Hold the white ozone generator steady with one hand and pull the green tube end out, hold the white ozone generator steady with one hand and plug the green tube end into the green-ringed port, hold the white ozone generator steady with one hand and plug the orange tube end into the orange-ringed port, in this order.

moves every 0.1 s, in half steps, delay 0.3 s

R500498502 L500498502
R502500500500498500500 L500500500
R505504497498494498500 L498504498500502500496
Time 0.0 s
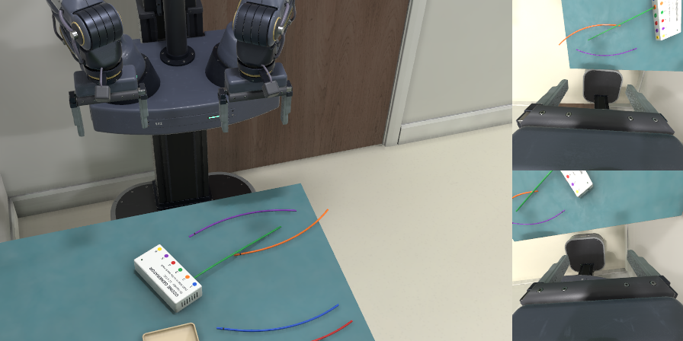C545 R434738520500600500402500479110e389658580 L503741528500600500402500479110e528658598

R508510489497488493500 L495508493500506500500
R511516484497482491492 L493510491500508500491
R514520476496474489500 L490512484500510500500
R519524471494470487493 L489516480498512500494
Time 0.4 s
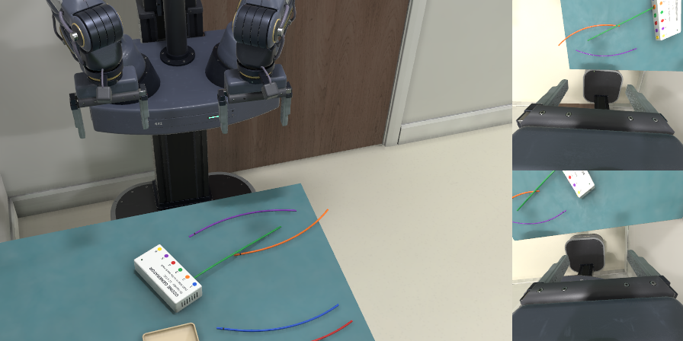C545 R435739519502600499403502474110e389658579 L502742527500600500402500481106e527658597

R519526469494468487500 L487522478498516500500
R519528469494466487496 L486524473500518500494
R519526469494466485500 L483526469500518500500
R519526469494468485496 L481530469500520500493
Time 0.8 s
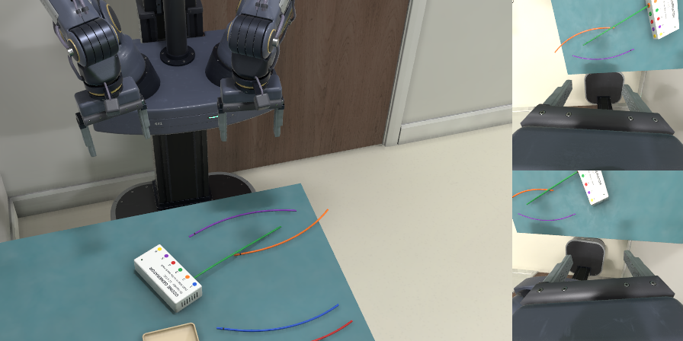C545 R439744513511599498412509454098e389660574 L500746523500600500401500490095e526660592

R519526471494468485500 L481530469500522500500
R521528471492466485496 L481530467500522500493
R521526471492466485500 L483530467498520502500
R519524471494468487496 L483530469498520502493
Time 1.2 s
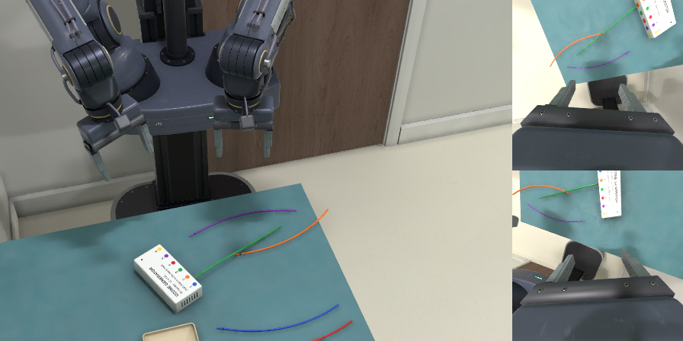C545 R443751505523597498428516433090e389663566 L496752515500600501400500505082e523664582

R519526471494468487500 L483528467500520500500
R521526471494468485496 L481528467500520500494
R521526471494466485500 L481530467498522500500
R519526473494466485496 L483530469498522500493
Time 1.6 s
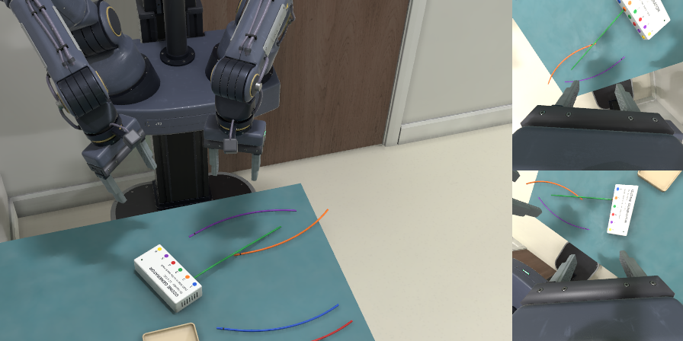C545 R448757499533594501449519416082e387670557 L493759507500600500402500521068e521670574

R519526473494468485500 L483530469500520500500
R519524473494468487496 L483530467500520500493
R521526473494468487500 L483530467500522500500
R519526473494468487496 L483528467498520500493
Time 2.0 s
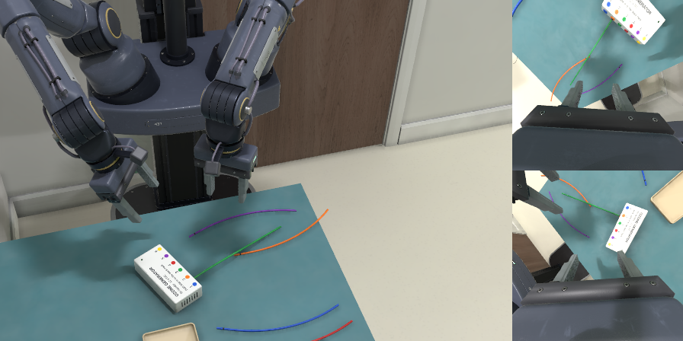C545 R452763492543590508474520406074e385679547 L488766500500600500407500536055e518677566

R519526473494466485500 L483528467498520502500
R519526473494468485496 L483528469500520502494
R519526473494468487500 L483530469500520500500
R519524473492468487496 L481530469498522500493
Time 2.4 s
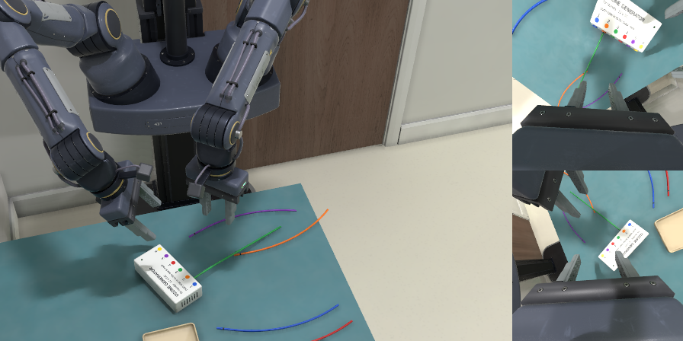C545 R456769485549585516502518402066e386691537 L484773492500600500414500551041e514685558

R519526473492468485500 L483528469498522500500
R519526473494466485492 L485526469500520500496
R519526473494466487500 L484524471500516500500
R518526475494468487500 L486522475498514500496
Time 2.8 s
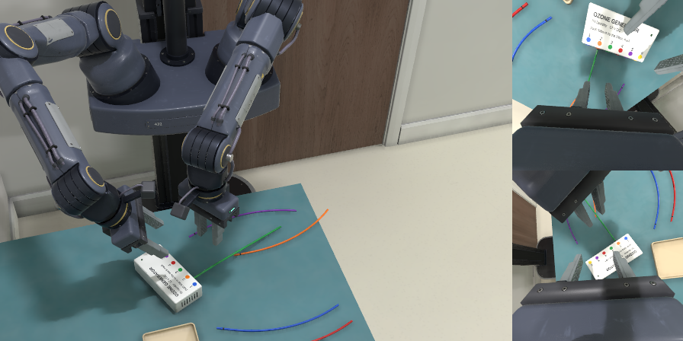C545 R460775479553581525527512404058e389704528 L481780484500600500423500564028e511694552

R516522478496472487500 L489516482498512500500
R513520480496474489500 L492514487500512502500
R510514485495480491500 L496510489500508502500
R510510491497486493500 L497506493498506500500
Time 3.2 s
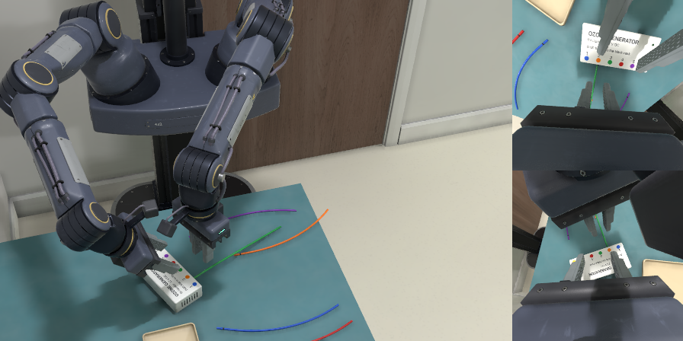C545 R463781473554576536550505414050e400719522 L477785478500600500431500572020e506703548

R505504497 L496502497
R502502502498498500500 L500500500
L502500502500500500500
hold
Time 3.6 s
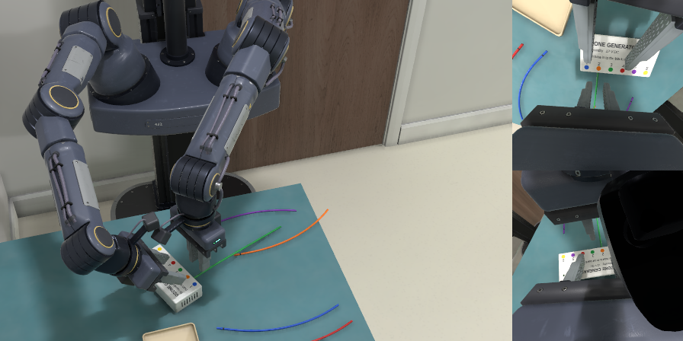C545 R465783470554574540560500420050e408727520 L476786476500600500434500576020e505706546

L502498502
hold
R501496504
R501496506 L501496504
R501496506
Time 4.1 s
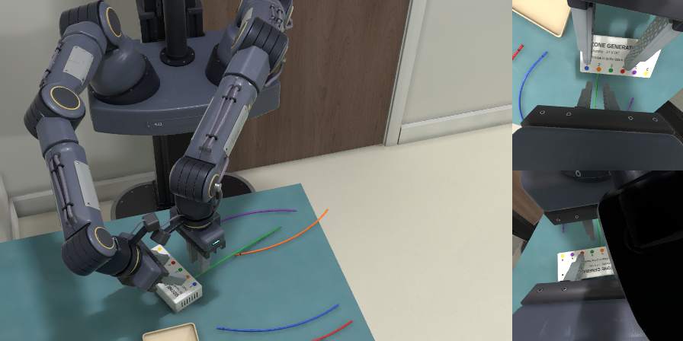C545 R465783470554574540560500420050e408727520 L476787476500600500434500576020e505706546

L501496504
hold
hold
R502506502 L502506502
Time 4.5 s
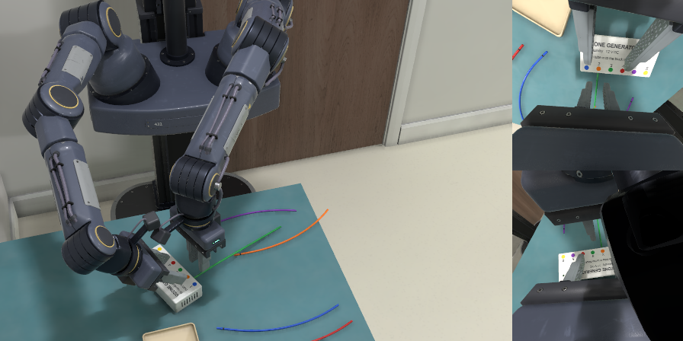C545 R465783470553574540560500420050e407727520 L476786476500600500434500576020e505706547

R502512502 L500512500
R502520500 L498522498
R500522500 L498528498
R502520502 L498532498
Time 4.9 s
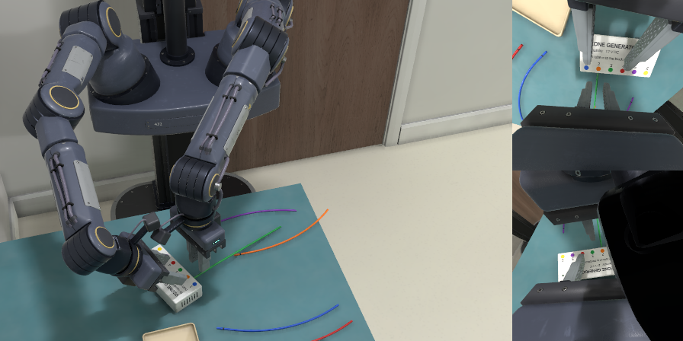C545 R465784470554574540560500420050e408728520 L476788476500600500434500576020e505707546

R501514504 L498524500
R501512504 L498518502
R499512504 L500510500
L500504500
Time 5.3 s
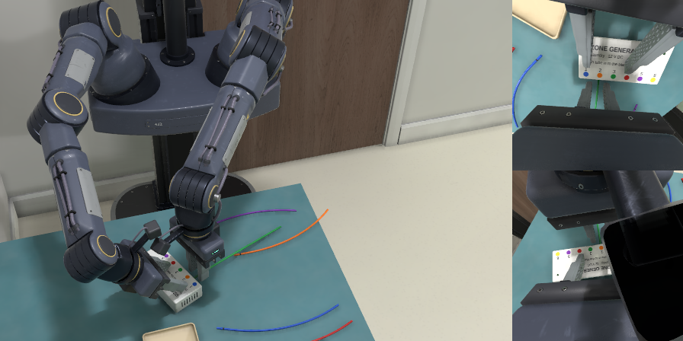C545 R465788470554574540560500420049e409730520 L476794475500600500434500576020e504711545

hold
R501512504500500502500
L500498502500500500480
hold
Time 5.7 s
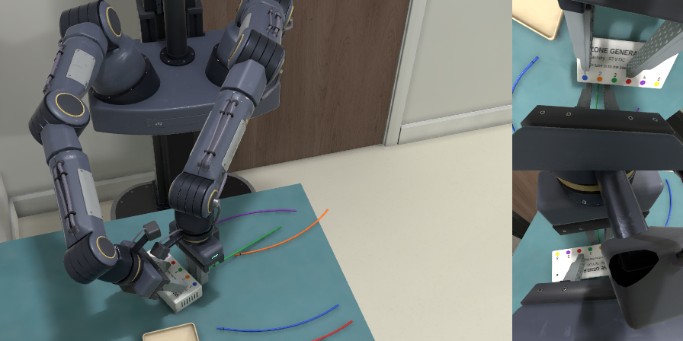C545 R465788470554574540560500420049e410731520 L476795475500600500434500575020e503712544

hold
hold
hold
hold
hold
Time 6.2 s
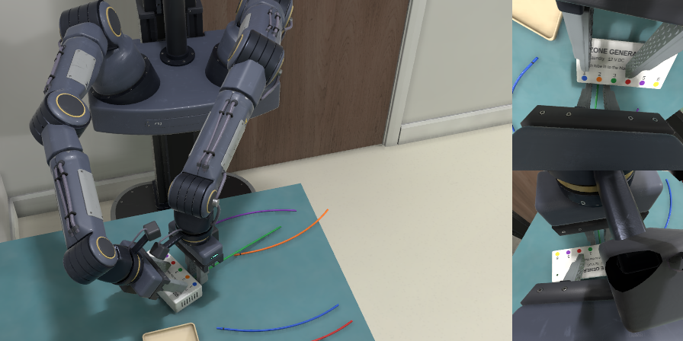C545 R465788470554574540560500420049e410731520 L475795475500600500434500576013e503712544

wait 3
L505498505
L507498507
L513498510
R499512504 L516498515
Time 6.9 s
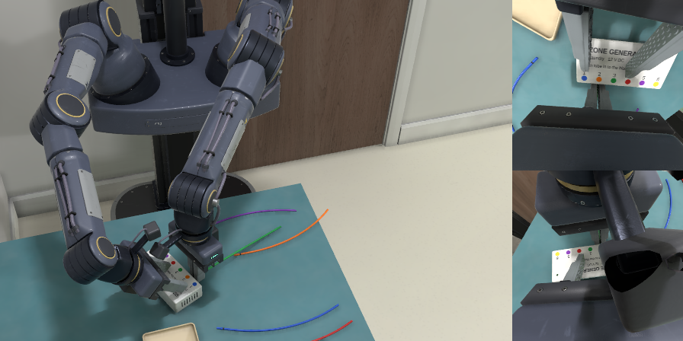C545 R465788470554574540560500420049e410731520 L475795475500600500434500576003e503712545

L517498517
L512498514
L501498516
R501512504 L493500519
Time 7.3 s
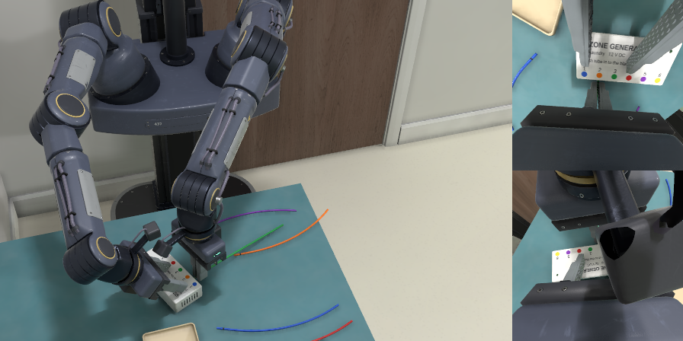C545 R465788470554574540560500420049e410731520 L478795477500600500434500575003e506709545

L487498520
L485498518
L486498512
L491500503
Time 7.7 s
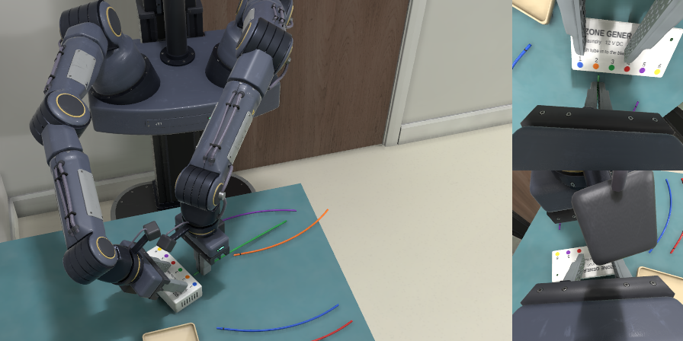C545 R465788470554574540560500420049e410731520 L477796480500600500434500575003e507705547

hold
hold
L500498502
hold
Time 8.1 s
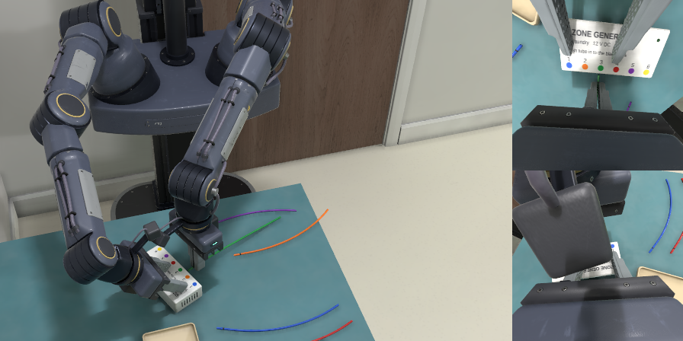C545 R465788470554574540560500420049e410731520 L475795482500600500434500575003e506705547

hold
L498498500
L494498497
L493498495
L493498495
L493498495
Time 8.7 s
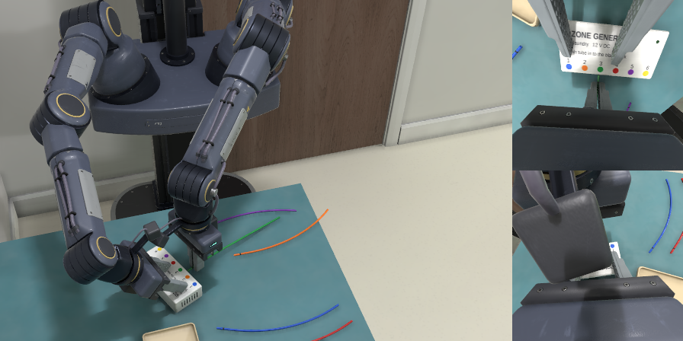C545 R465788470554574540560500420049e410731520 L474795482500600500434500575003e505705547

L493498495
L491498492
L491498492
L489498492
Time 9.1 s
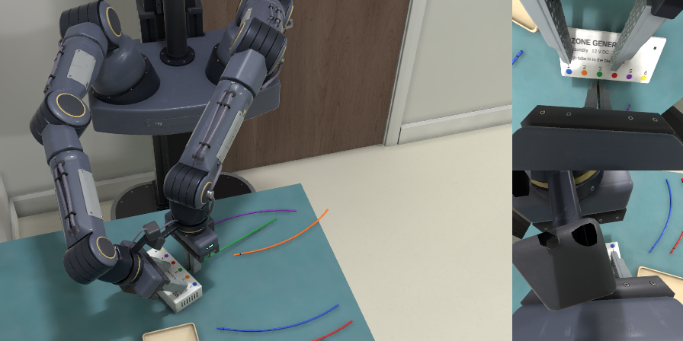C545 R465788470554574540560500420049e410731520 L473795480501600500434500576003e504707546

L489498492
L493498495
hold
hold
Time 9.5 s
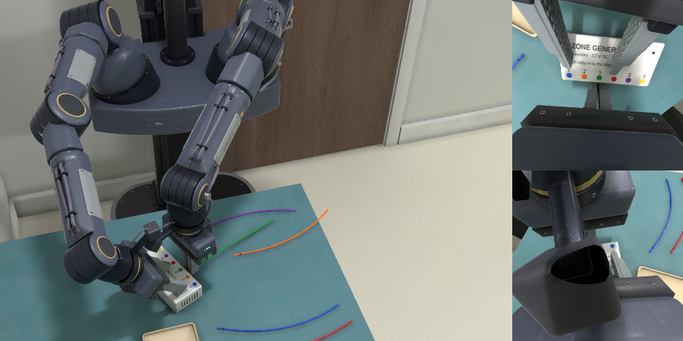C545 R465788470554574540560500420049e410732520 L472795479501600501434500576003e502709546

L498498500
L502498502
L504498503
hold
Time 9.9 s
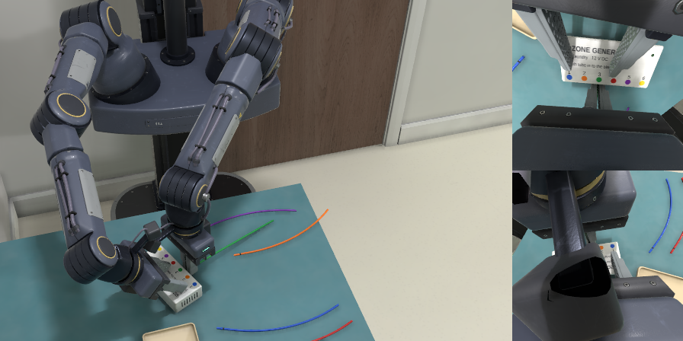C545 R465788470554574540560500420049e410732520 L472795479501600500435500576003e502709546

R499512504
L502498502
L502498502500500500511
hold
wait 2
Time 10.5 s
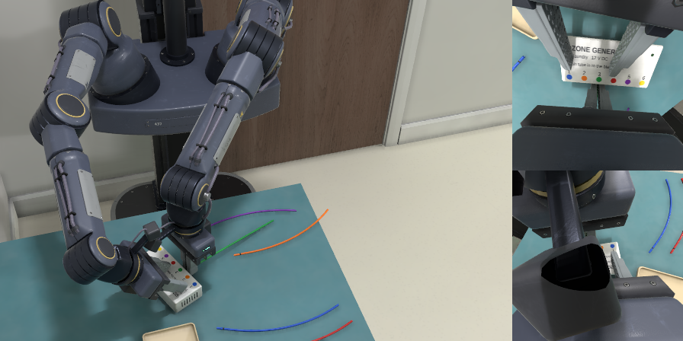C545 R465788470554574540560500420049e410731520 L472795479500600500434500576003e503708546

L500498502
L502492502
L503486505
L509478508500502500500
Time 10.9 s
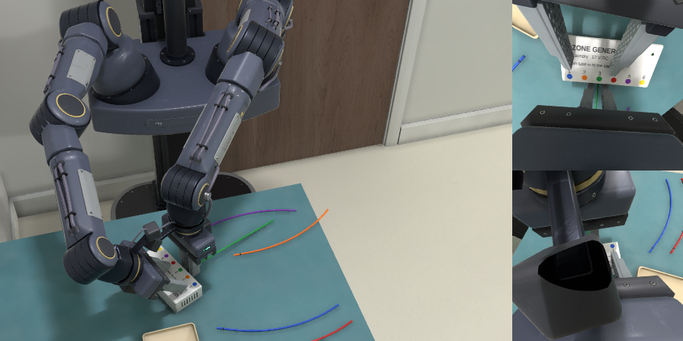C545 R465788470554574540560500420049e410731520 L472795479500600500434500576014e503708546

R501512504 L516474513500506500500
L531478519500516500500
L544486525500524500500
L556492529500530500500
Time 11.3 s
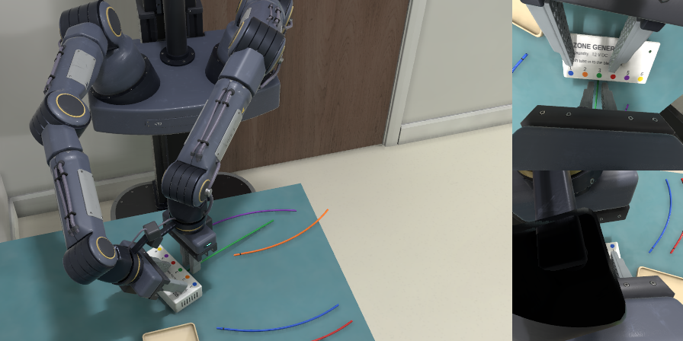C545 R465788470554574540560500420049e410731520 L473792480500600500435500576014e505704547

L560496532500536500500
L562500532500538500500
L556500531500534500500
L541500523502524500500
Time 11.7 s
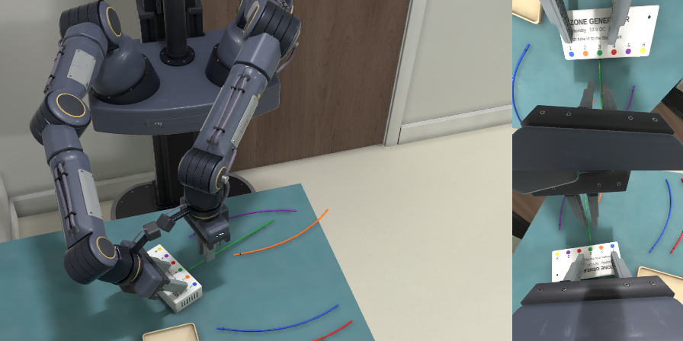C545 R465788470554574540560500420049e410732520 L483789486500600499451501587014e515696551

L528500515500516500500
L515498508500508500500
L503498505
R499512504
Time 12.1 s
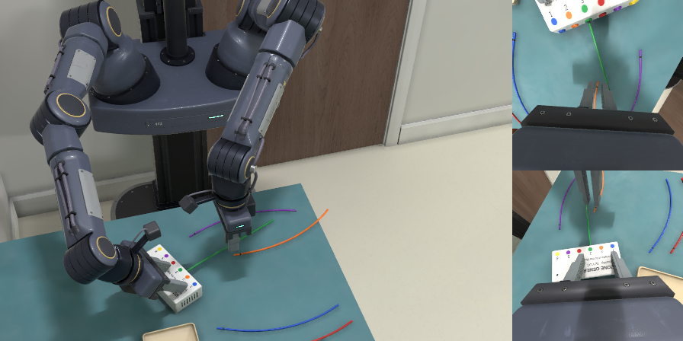C545 R465788470554574540560500420049e410731520 L493790491500600500472500596014e524693554

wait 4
L498500500
hold
hold
hold
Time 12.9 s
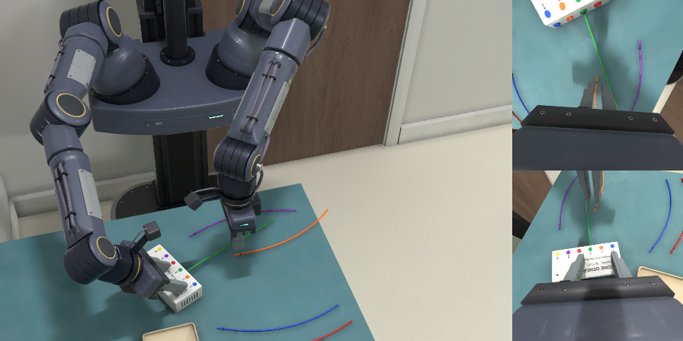C545 R465788470554574540560500420049e410732520 L495790492500600500474500597014e524693554

L506504503
L510512504500502500500
L515520505
L519524505500504500500
L519524505
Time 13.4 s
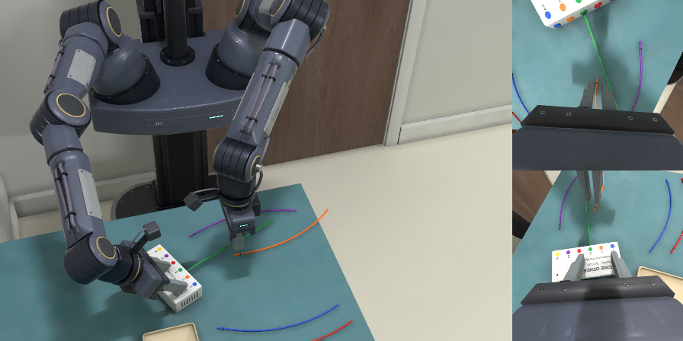C545 R465788470554574540560500420049e410732520 L495790492500600500474500597014e524693554

L513522504
L508518503
L504516503
L500510500
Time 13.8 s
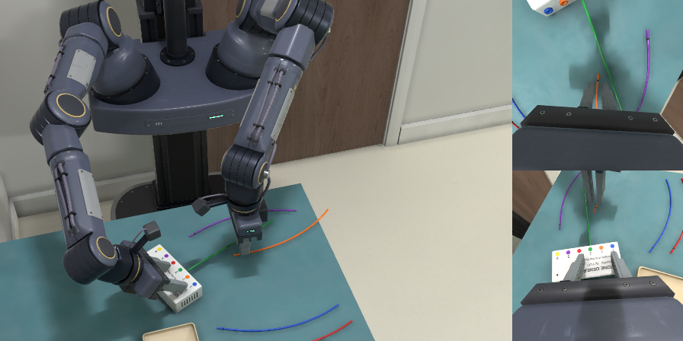C545 R465788470554574540560500420049e410732520 L499796493500600500476500597014e526695553

L500508500
hold
hold
L502502502500502500486
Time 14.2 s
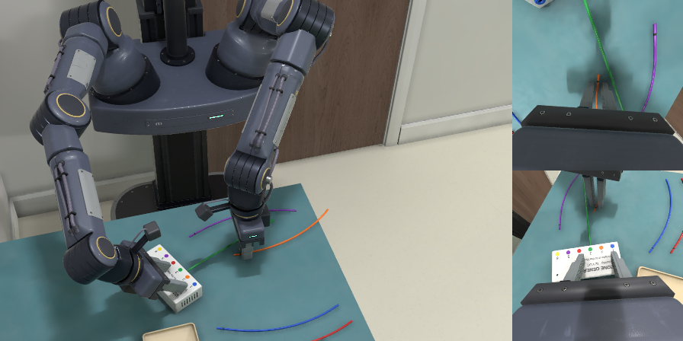C545 R465788470554574540560500420049e410732520 L499799493500600500476500597014e526697552

hold
hold
hold
hold
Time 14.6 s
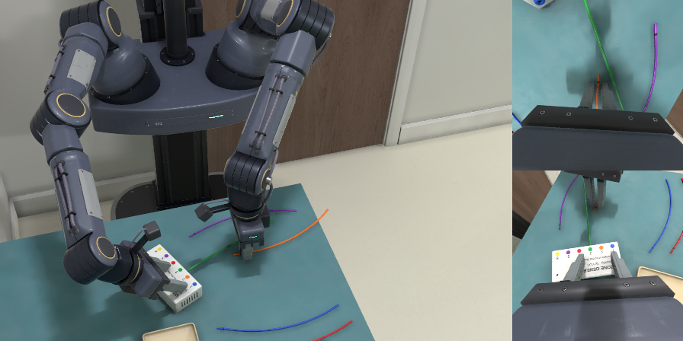C545 R465788470554574540560500420049e410732520 L499799493500600500477500597012e527697552

L500502502
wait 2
L500494502
L498484502500498500500
L492472497500494500500
L485468492500488500500
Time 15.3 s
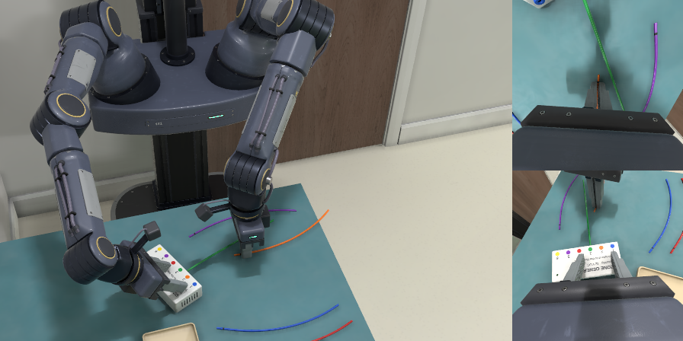C545 R465788470554574540560500420049e410732520 L499799493500600500477500597003e527697552

L474474484500480500500
L463482476500472500500
L458492473500468500500
L454496472500466500500
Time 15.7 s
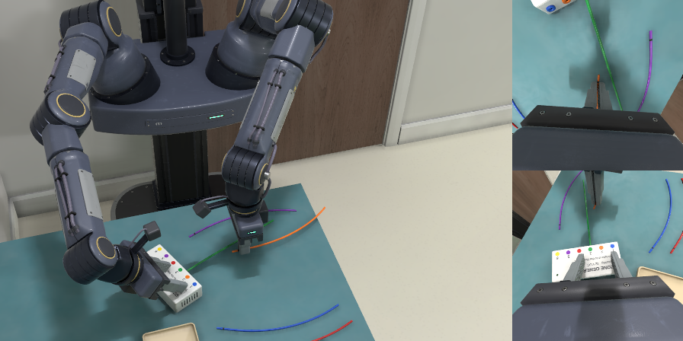C545 R465788470554574540560500420049e410732520 L497793491500600500470500596003e524695553

L458496473498466500500
L462496474498468500500
L471498481500476500500
L482498489500484500500
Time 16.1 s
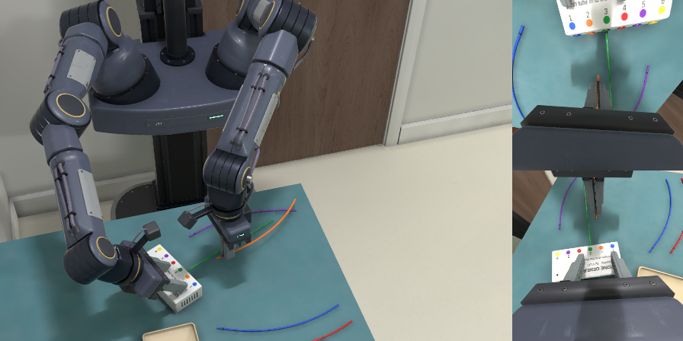C545 R465788470554574540560500420049e410731520 L488792485500600500448500585003e515699549

L493498495
hold
hold
hold
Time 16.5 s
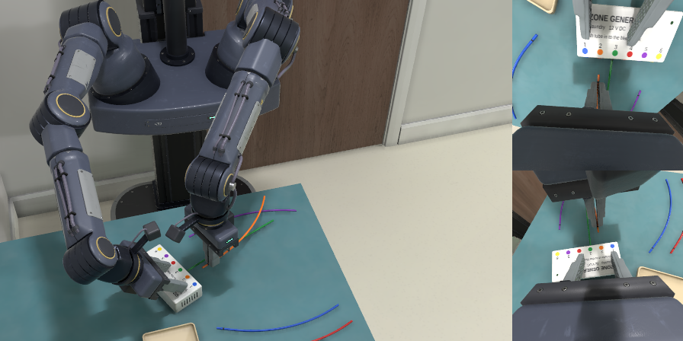C545 R465788470554574540560500420049e410731520 L482791481500600500435500576003e510702548

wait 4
L498504498
L493512493
L489516492
L487514492
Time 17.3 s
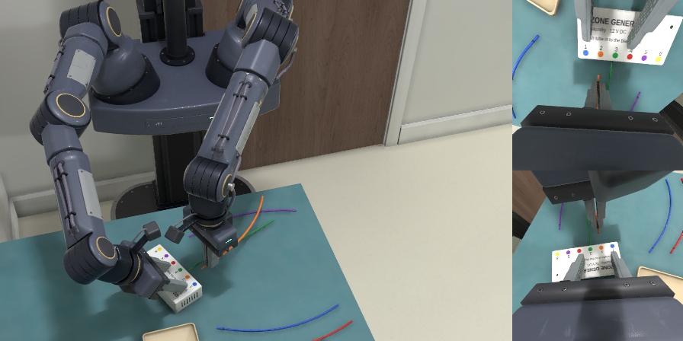C545 R465788470554574540560500420049e410732520 L482791481500600500435500576003e510703548

L491508492
L491504494
L493500495
L493500495
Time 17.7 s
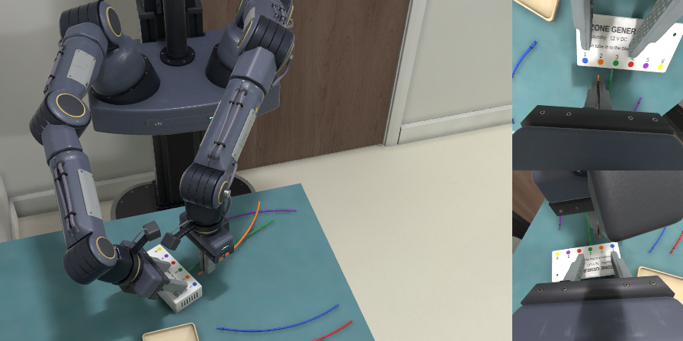C545 R465788470554574540560500420049e410731520 L480794479500600500435500576003e507707546

L493500495
L493498495
L493498495
L493500495
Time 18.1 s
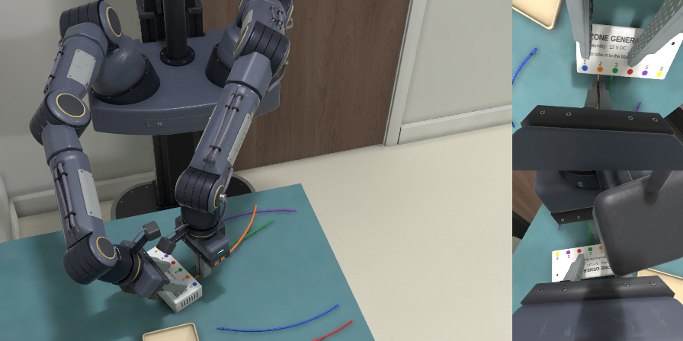C545 R465788470554574540560500420049e410731520 L478795477500600500435500576003e505709545

L491500492
L489500492
R501512504 L489498492
L489498490
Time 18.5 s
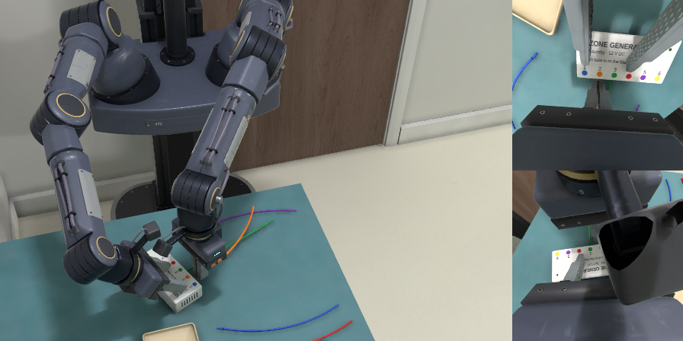C545 R465788470554574540560500420049e410732520 L477795476500600500435500576003e503711545

hold
L495498495
hold
hold
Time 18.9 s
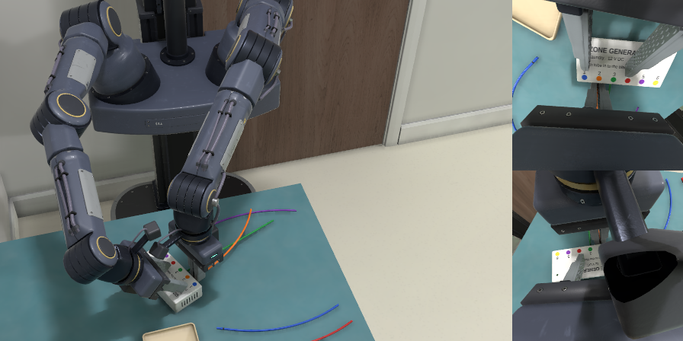C545 R465788470554574540560500420049e410732520 L475795475501600501435500576003e502713544

L498498500
L502498502
L504498503
hold
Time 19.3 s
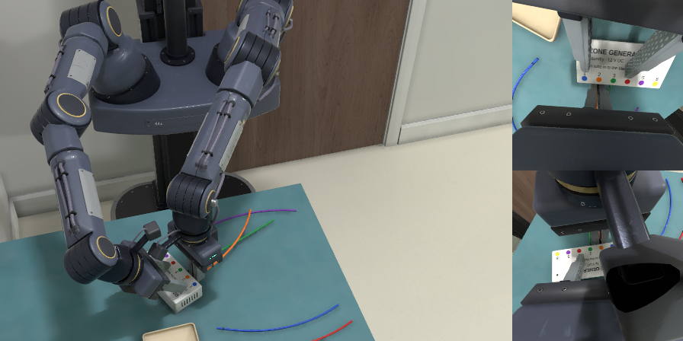C545 R465788470554574540560500420049e410732520 L475795475501600500435500576003e502713544

R499512504 L502498502
hold
L502498502500498500511
hold
L502498500500500500500
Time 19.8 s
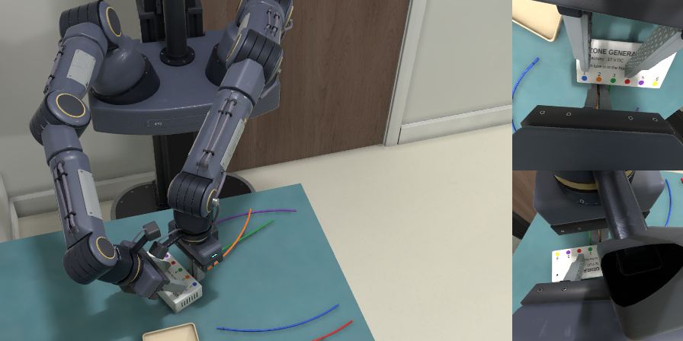C545 R465788469554574540560500420049e410731520 L475795475500600500435500576003e503712545

hold
hold
R501508504 L501494504
R501504504 L503488505
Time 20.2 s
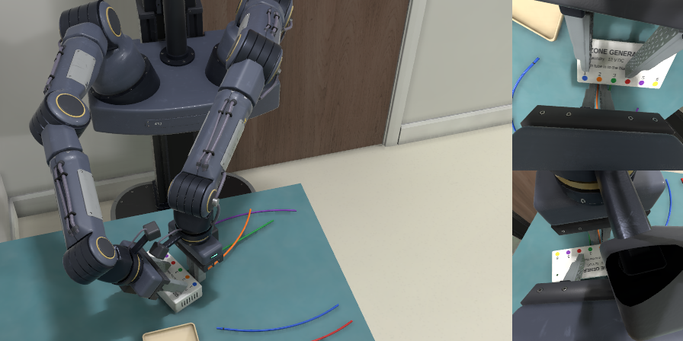C545 R465788469554574540560500420049e410731520 L475795475500600500435500576014e502712544

R499494506 L505478509
R497484508 L508470515
R492468511 L514458525
R485458516 L519452535e533448520
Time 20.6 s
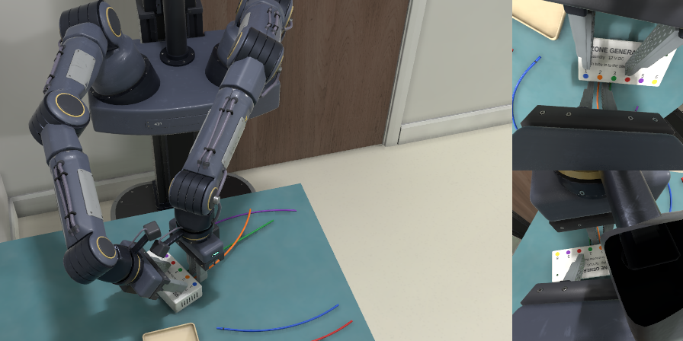C545 R465788470554574540560500420050e409731520 L476793475500600500435500576014e503710545

R474450522 L523446548
R469446527 L522446554
R467446527 L523446556
R470452525 L520452550
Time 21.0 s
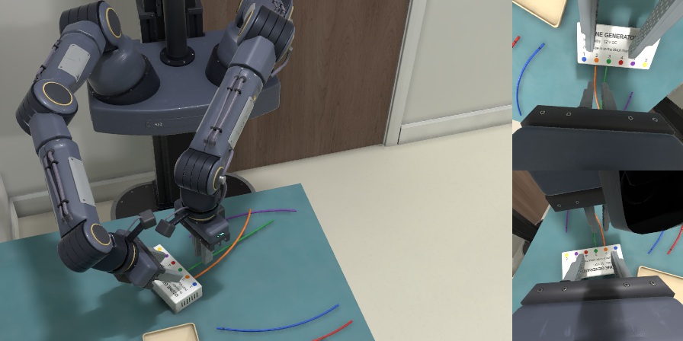C545 R462780472553575540560500420050e402722521 L479783482500600500435500576014e510697550

R476462520 L518464539
R486476514 L512478526
R495488507 L506490513
hold
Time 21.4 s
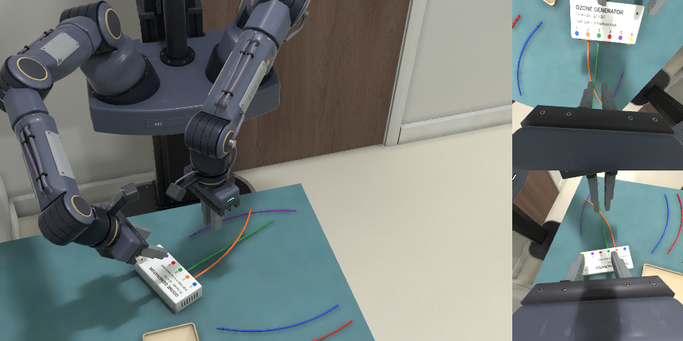C545 R455770477553575540560500420050e393712525 L483773493500600499435501576014e516685558

hold
hold
hold
hold
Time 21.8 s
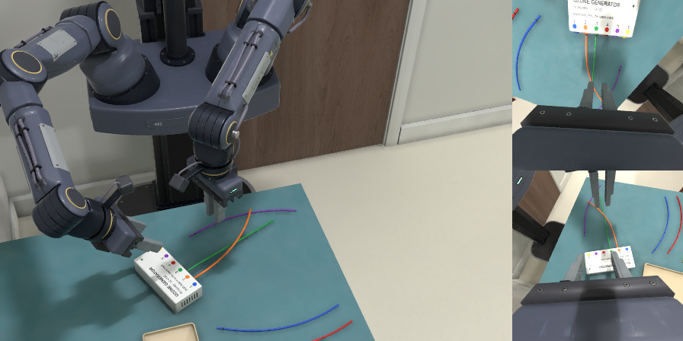C545 R454769478553574540560500420050e392711525 L484772494500600500435500576014e517683559

hold
hold
hold
hold
